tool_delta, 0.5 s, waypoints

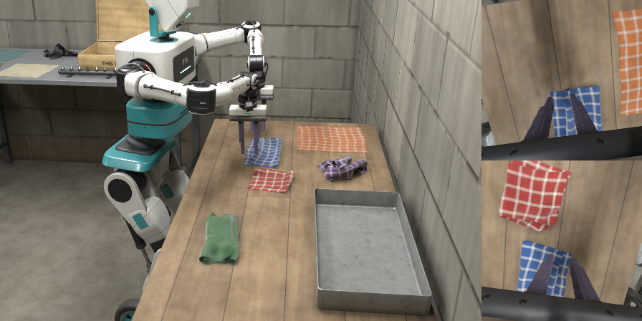R 31 818 1918, 3 100 0, -99 3 10, 36. L 68 818 2156, 3 100 -1, 99 -3 -10, 36. Base. Camera 876, 0 41 91, 100 0 0

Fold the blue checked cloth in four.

R500498517499500500490 L500502517501500500489 B500500500
